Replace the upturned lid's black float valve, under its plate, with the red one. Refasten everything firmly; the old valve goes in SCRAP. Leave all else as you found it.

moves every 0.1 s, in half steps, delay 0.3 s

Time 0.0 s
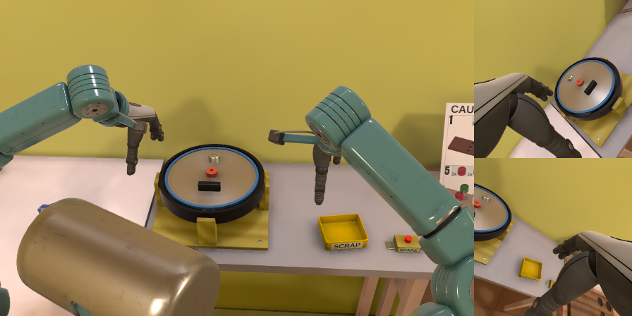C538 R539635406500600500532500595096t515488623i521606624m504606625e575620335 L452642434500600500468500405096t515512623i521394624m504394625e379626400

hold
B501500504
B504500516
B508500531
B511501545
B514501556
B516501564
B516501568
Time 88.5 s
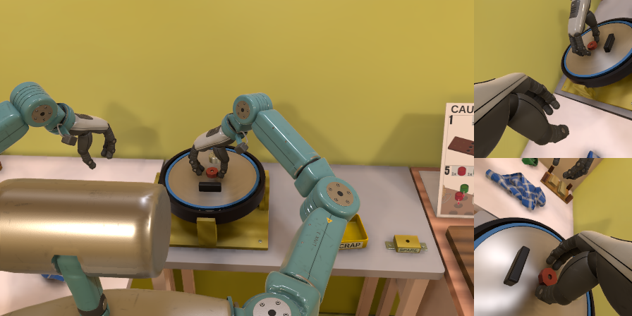C538 R481684470500600499405500531040t516519624i524574625m506574625e543657410 L419663456500600500445500416030t515476624i521430625m504430625e356638389

Rt499504500i500496500m500495500
Rt500504500i500496500m500495500
Rt500499500i500496500m500495500
Rt500499500i500496500m500499500
Ri500496500m500500499
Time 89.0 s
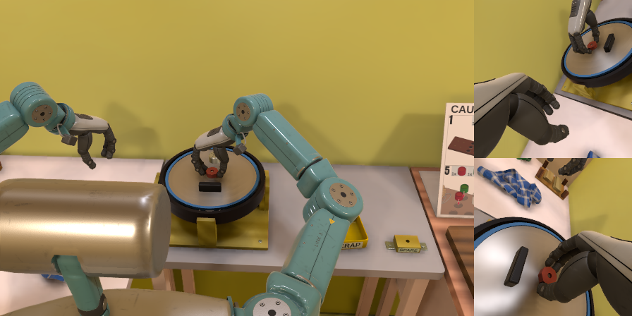C538 R482684470500600499407500537027t515525625i524568625m506566625e545657409 L419663456500600500445500416030t515476624i521430625m504430625e356638389

Rt500502499i500501500m500499499
R502500499t501517496i499494498m500491497
R504500499500502500500t502528491i498488496m499486495
Rt503529490i498486495m499485494
R503500501i498485495m499484493
Rt503528490
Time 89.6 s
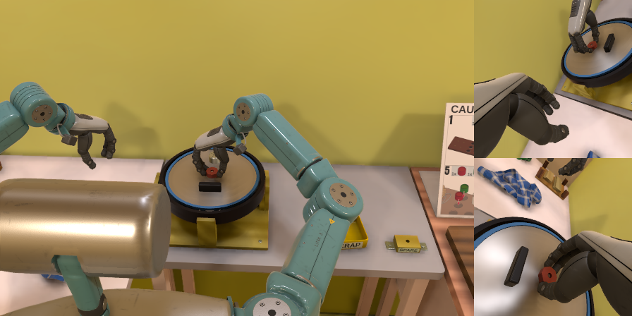C538 R482684470500600499407500537023t515526624i524565625m507565625e545657409 L419663456500600500445500416030t515476624i521430625m504430625e356638389

Ri497485495m500484493
R500500500500508500500t504534486i496482494m499481492
R500500500500524500500t504537483i496481492m499479490
R502500499500542500500
R502500499500556500500e527488485
R503500501500564500500t508537483i497482493
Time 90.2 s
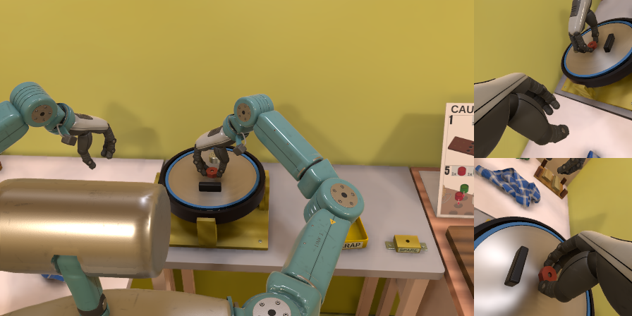C538 R482684470500600499408500540021t515528624i524564625m506564625e546657409 L419663456500600500445500416030t515476624i521430625m504430625e356638389

R503500501500568500500
R504500501500568500500
R504500501500568500500t512536483
R504500501500560500500
R504500501499542498500t516536484i496482493m500478489
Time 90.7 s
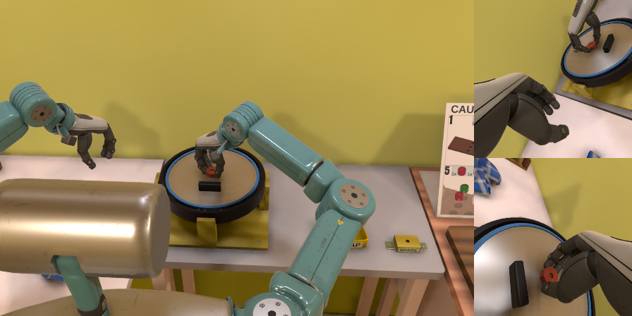C538 R482684470500600500438500579020t509529623i524562624m505564625e550655406 L419663456500600500445500416030t515476624i521430625m504430625e356638389

R506498500499530498500
R506500500499526498500t518536484
R500500500500490500500
Rt520537483
hold
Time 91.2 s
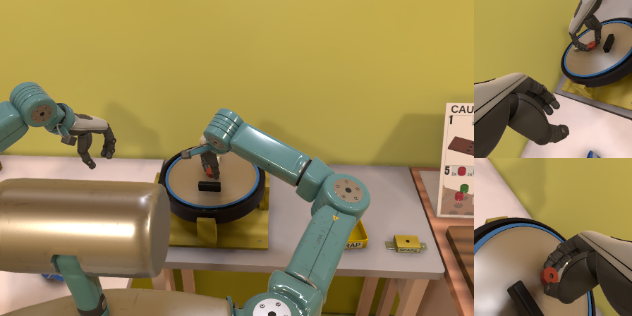C538 R482684470499600500478500598019t506529623i524562624m507565625e548653407 L419663456500600500446500416030t515476624i521430625m504430625e356638389

hold
hold
R501500497500504500500t511520494i498491497m499488495
Rt500499500i500499500m500499500
R500500500500504500500i500501500m500501500
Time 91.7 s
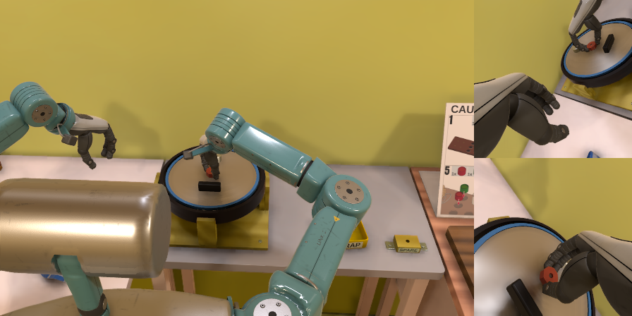C538 R482684470499600500473500596020t508529623i524562625m507565625e548654407 L419663456500600500445500416030t515476624i521430625m504430625e356638389

Rt501499500i500502500m500501500
Rt502499500i500502500m500501500
Rt501498500i500502500m500502500
R499498498t504491500i499509500m500508499
R499496498500498500500t506486500i499514500m499513499
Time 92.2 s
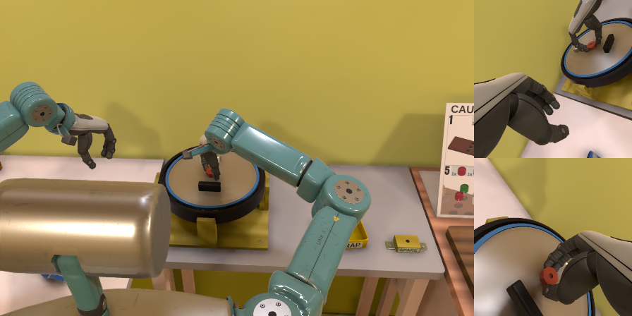C538 R482684470499600500475499597024t507526623i524565625m508567626e548654407 L419663456500600500445500416030t515476624i521430625m504430625e356638389

R500484500t506485501i500518501m499515500
R504472501i500511500
R519452494497500499500
R540438487t501499500m500501500
R567444480
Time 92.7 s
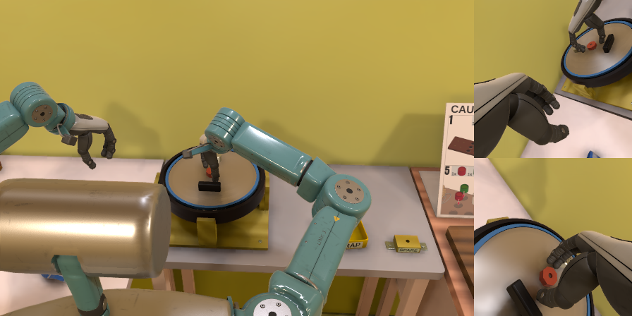C538 R482683470499600500474499597051t513514624i524579625m507580625e548653407 L419663456500600500445500416030t515476624i521430625m504430625e356638389

R590458473e562484457
R601466469
R600468470
R592472472
R581474476
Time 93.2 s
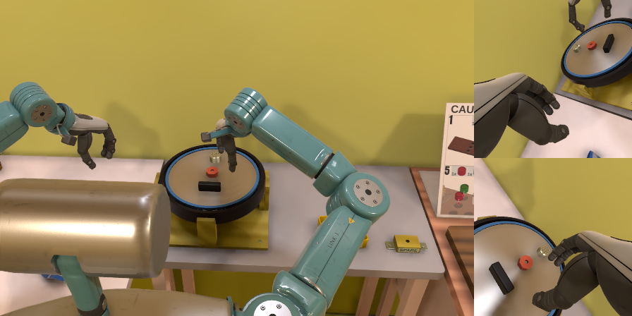C538 R498669465500600500474500597060t515509624i524584625m507584625e560648398 L419663456500600500445500416030t515476624i521430625m504430625e356638389

R565478481
R551482483
R535488491
R522494495
hold
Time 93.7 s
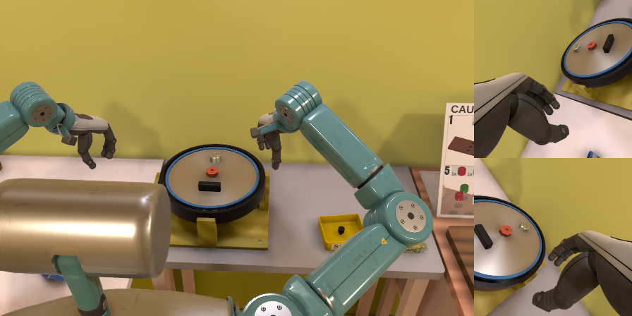C538 R519662458499600500474500597060t515509624i524584625m507584625e570648389 L419663456500600500445500416030t515476624i521430625m504430625e356638389

R502500499
hold
hold
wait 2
R498500501
hold
